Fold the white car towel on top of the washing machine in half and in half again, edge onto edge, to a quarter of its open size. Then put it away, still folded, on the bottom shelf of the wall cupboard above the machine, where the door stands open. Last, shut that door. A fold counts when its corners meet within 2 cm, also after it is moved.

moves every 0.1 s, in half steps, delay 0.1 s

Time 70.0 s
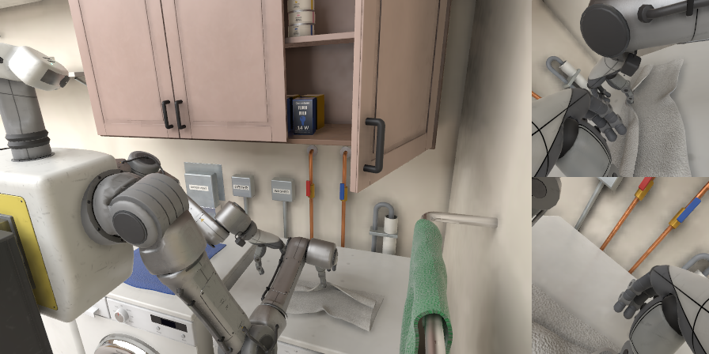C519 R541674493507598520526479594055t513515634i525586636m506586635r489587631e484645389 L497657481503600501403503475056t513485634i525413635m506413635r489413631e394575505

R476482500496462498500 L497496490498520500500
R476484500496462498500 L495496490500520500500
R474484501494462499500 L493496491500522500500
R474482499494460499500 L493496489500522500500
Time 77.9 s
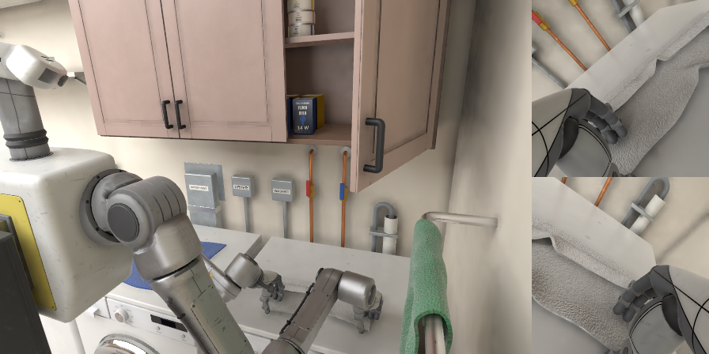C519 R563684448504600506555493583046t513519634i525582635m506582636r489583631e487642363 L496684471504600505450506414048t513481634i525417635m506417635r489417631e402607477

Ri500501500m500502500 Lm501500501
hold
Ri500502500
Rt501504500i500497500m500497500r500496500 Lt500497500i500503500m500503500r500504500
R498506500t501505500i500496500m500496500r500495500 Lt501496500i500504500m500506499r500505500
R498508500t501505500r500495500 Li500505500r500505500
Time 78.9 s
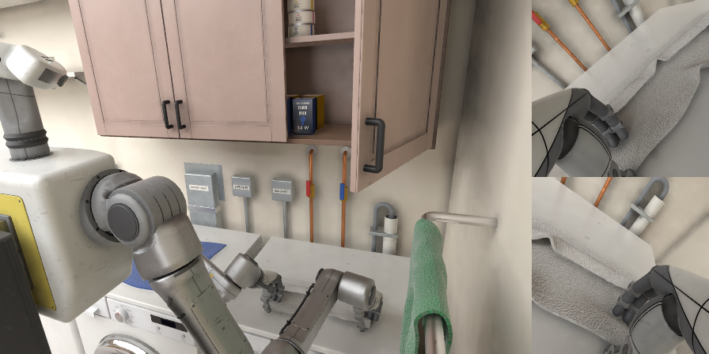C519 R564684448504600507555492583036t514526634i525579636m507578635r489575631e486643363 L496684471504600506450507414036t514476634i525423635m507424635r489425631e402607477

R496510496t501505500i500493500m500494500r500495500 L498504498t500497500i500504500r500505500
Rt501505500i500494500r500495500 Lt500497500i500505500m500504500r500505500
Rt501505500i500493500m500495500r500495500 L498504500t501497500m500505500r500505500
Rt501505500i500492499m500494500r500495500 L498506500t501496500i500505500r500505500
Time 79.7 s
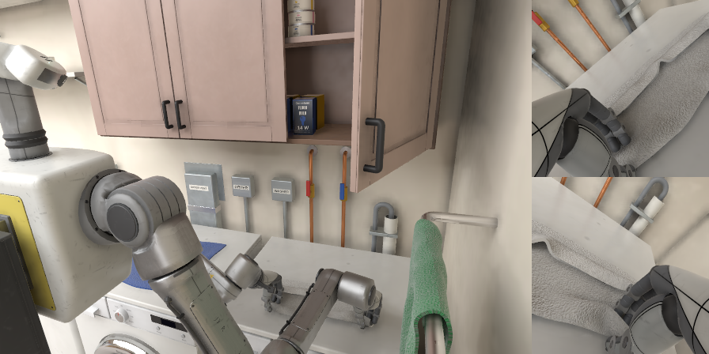C519 R564684449504600507555492583018t516536635i525570635m507570635r489563632e486643363 L497684471504600506450507414023t515471634i525432636m507431635r489437632e402607477

Rt501506500m499500500r500494500 Lt501495500i500506500m499505500r500506500
Rt501506500i500501501r500494500 Lt501495500i500507499m499505500r500506500
Rt501506500m500501500r500494500 Lt501494500i500507499m500505500r500506499
Rt501506499r500494499 L496506498t501494500i500506500m500505500r500506499
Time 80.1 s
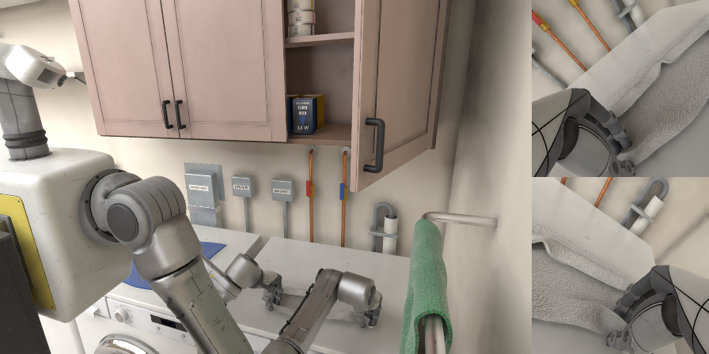C519 R563684448504600507555492583012t517541635i525571635m506569635r489556632e486643363 L497684471504600506450507414013t516466634i525438636m506436635r489444632e402607477

Rt501507499i500501500 Lt501494500i500505500m500504500
Rt501507498i500497499m500499500r500508500 Lt501493499i500500499m500505500
Rt502515495i499492498m500496499r500513500 L496506498t501497499i500499499m500505500
Rt503523490i499487496m499494498 Lt501495499i500504499m500501500r500499500
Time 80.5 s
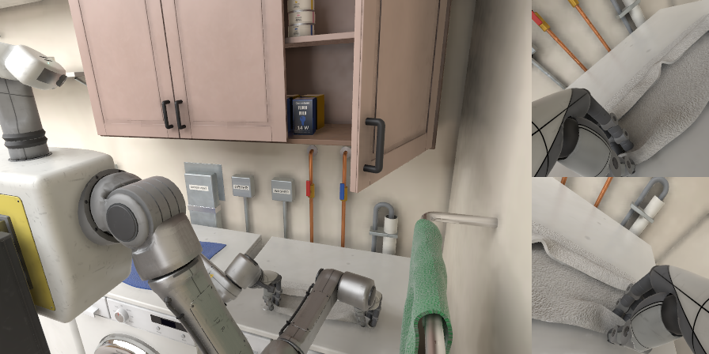C519 R563684448504600507555492583008t518546635i525571635m507569635r489556631e486643363 L497684471504600506450507414008t516463635i525440636m507439636r489448631e402607477

Rt503524489i499485496m499493498 Lt502486496i499510498m499503498
R496508496t502522489r500501500 Lt503476492i497514496m499505497
Rt502522489 Lt503471488i496517493m499507496
Rt502522490 Lt503471489m500508497r500501500
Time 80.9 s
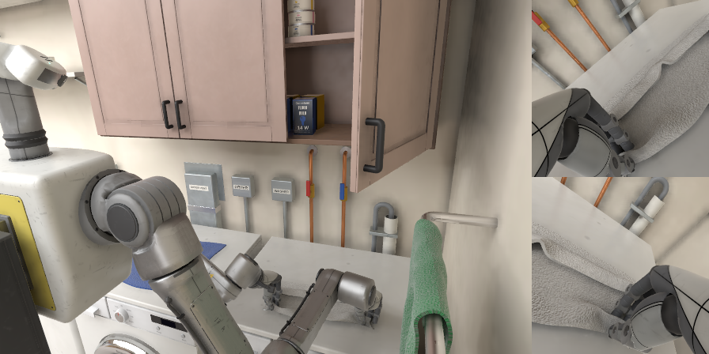C519 R564684448504600506555492583003t518550633i525569635m506568634r489564631e486643363 L497684471504600506450507414004t517461635i524442636m506440635r489447631e402607477

Rt502521490 Lt503472489
Rt502521490 Lt503473489
Rt502522489 Lt503472489i498517493
Rt502522489 Lt503472489
R498498498t502522489 L496496502500502502500t503472489i497517493
R502476500498496500500t502522489 L499476510500504502500t503472488m499508496r500501500
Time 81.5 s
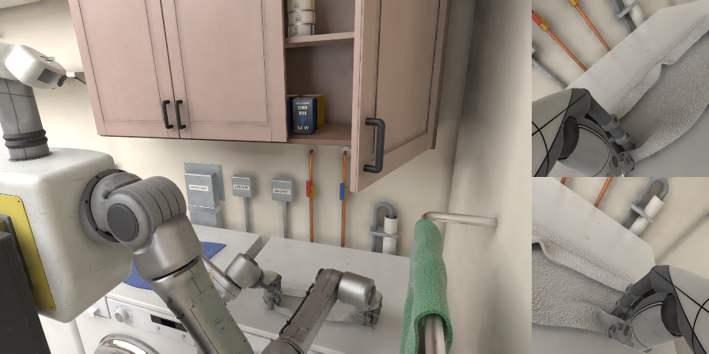C519 R564684448504600506555492583002t518550633i525569635m506568634r489564631e486643363 L496683471504600506450507414003t517460635i527444636m507440635r489448631e402607477

R506452503498494500500t502522490 L502452518500506500500t503472488m499509496
R509428509498492500500t502522490 L504430524500508500500t503472488
R509418513500492502500t502522490m500494498 L503420528500508500500t503472488e500454542
R512416517500492500500t502522489 L505418532500508500500t503472488e502450540
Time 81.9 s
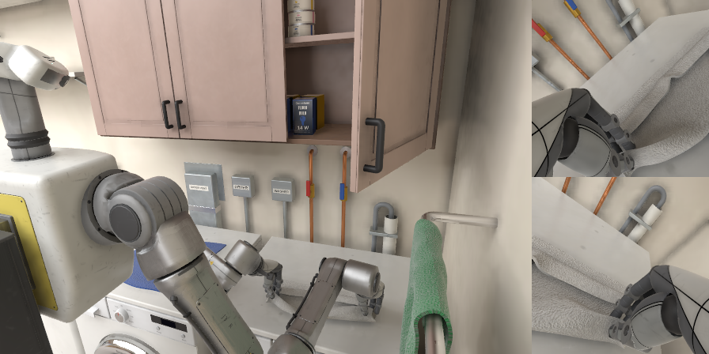C519 R565674450504600505551493586002t518550633i525569635m506567634r489564631e491640363 L498673475503600506446506416002t517460635i527444636m507440635r489448632e401603483

R514420521500492500500t502522489 L509422533500506500500t503472488e506438540
R517422527500494500500t502522489 L512426537500506500500t503472488e512426537
R517424529500494502500t502522489 L512426539500506500500t503472488e514416537
R517424531500494500500t502522489 L512426541500506500500t503472488e511412533
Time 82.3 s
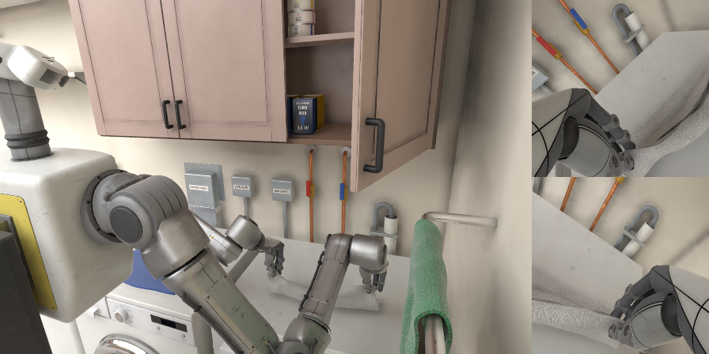C519 R569658455503600506547494588002t519550633i525569635m506567634r489564631e500635365 L500658482504600505442507419002t517460635i527444636m507440635r489448632e402591491

R518430536500494500500t502522489 L514430545500504500500t503472488e508430523
R518436544t502522489 L517436551500504500500t503472488e504450516
R519450546t502522489 L517448553t503472488e507468507
R516464543t502522489 L514464545t503472488e508480501
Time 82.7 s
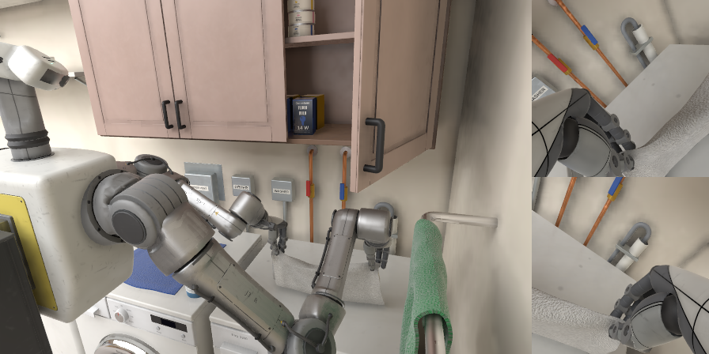C519 R573645463502600505544494589002t519550633i525569635m506567634r489564631e510629373 L503645492504600505439507421002t517460635i527444636m507440635r489448632e402576497

R511478531t502522489 L511478529t503472488e508488497
Rt502522489 L503490512t503472488
R498494500t502522489 L498494502t503472488
Rt502522489 Lt503472488
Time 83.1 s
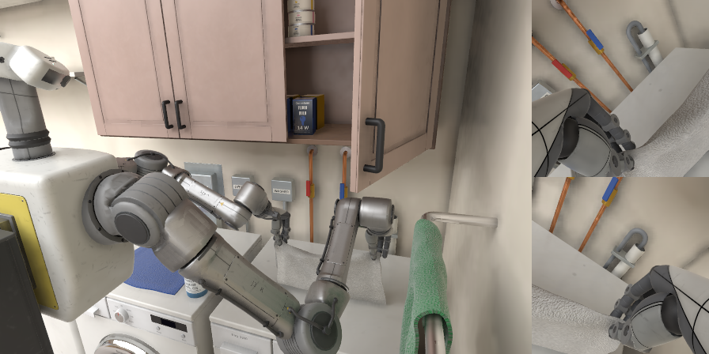C519 R575642468502600505544494589002t519550633i525569635m506567634r489564631e514626379 L506641498504600505439506421002t517460635i527444636m507440635r489448632e403573498

Rt502522489 Lt503472488
Rt502522489 Lt503472488
Rt502522489 Lt503472488
Rt502522489 L496500500t503472488
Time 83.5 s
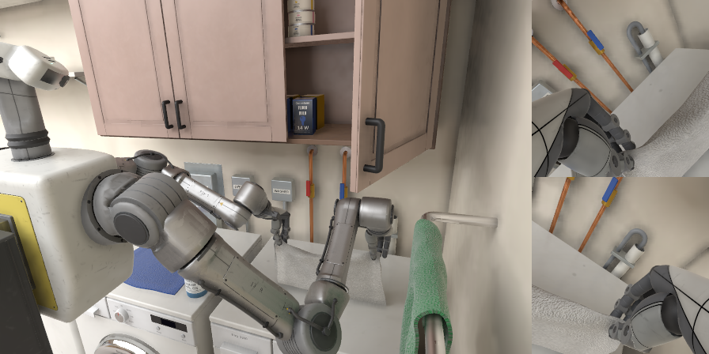C519 R575641468502600506544494589002t519550633i525569635m506567634r489564631e514626379 L506641498504600505439507421002t517460635i527444636m507440635r489448632e403573498

Rt502522489 Lt503472488
Rt502522489 Lt503472488
Rt502522489 Lt503472488
Rt502522489 L496498498t503472488
